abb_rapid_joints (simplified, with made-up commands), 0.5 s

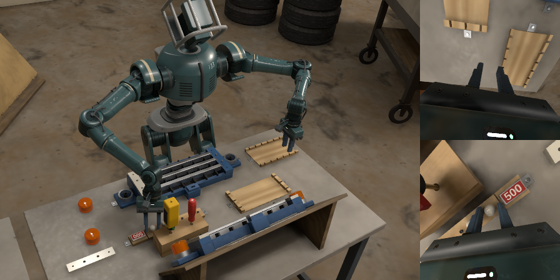R joints 83 64 -103 93 -114 60 -116, 521 -408 32, 31 -15 -94, -44 -90 0, 32. L joints 88 55 -90 103 88 -89 -48, 460 262 132, 0 0 -100, -99 10 0, 30. Torso joints 438. Base. Camera 1508 -858 1296, -65 44 -61, 52 85 7
T_ROB_R: MoveAbsJ [82.7,64.1,-103.1,92.6,-113.6,60.1,-116.2], v10, fine, tool0;
T_ROB_R: g_MoveTo 32.1;
T_ROB_L: MoveAbsJ [88.3,55.1,-90.1,103.1,88.5,-88.8,-47.8], v10, fine, tool0;
T_ROB_L: g_MoveTo 30.4;
Set_torso [437.5];
Set_base [0.0,0.0,0.0];

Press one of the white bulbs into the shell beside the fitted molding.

T_ROB_R: g_MoveTo 0.1;
Set_base [0.0,-0.2,0.0];
